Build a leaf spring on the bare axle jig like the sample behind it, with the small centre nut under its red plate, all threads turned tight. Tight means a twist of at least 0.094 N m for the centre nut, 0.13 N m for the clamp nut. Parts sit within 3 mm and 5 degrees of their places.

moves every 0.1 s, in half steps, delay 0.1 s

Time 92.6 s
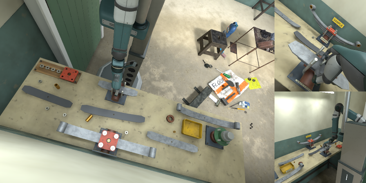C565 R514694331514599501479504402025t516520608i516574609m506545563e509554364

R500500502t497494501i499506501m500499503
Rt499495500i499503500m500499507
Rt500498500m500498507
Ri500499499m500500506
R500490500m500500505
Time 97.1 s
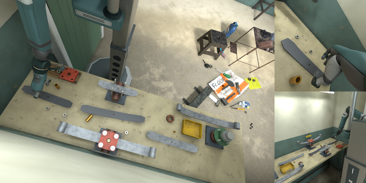C565 R413699321488599505468500405031t516515607i516579609m506543574e441564377

R494536486
R498516492
R500504498
hold
hold
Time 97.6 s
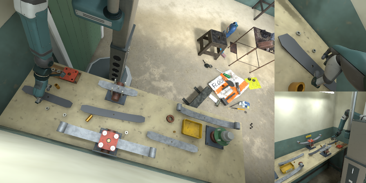C565 R412707318488599504468500405031t516515607i516579609m506543574e440573374

hold
R504514500500498500500
R508528498
R510536498
R508536498
R506534500
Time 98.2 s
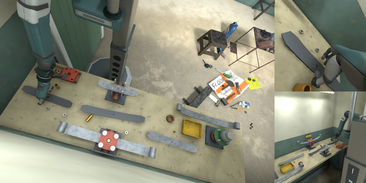C565 R413713318488599504469500405031t516515607i516579609m506543574e440577373

R502528500t501504499i501495499
R500520500500500500500t501505499
R500518500
R502516502t500499500i501495501
hold
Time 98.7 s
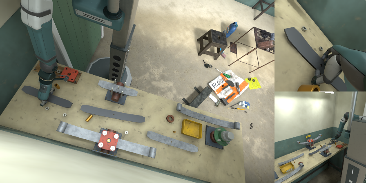C565 R413717317488599503469499405027t516518606i516575606m506543574e440583372

Rt501508499i501494499m500500499
Rt501517496i502487496m500500497
Rt502523493i503482492
Ri503481493m500500497
Rm500500497
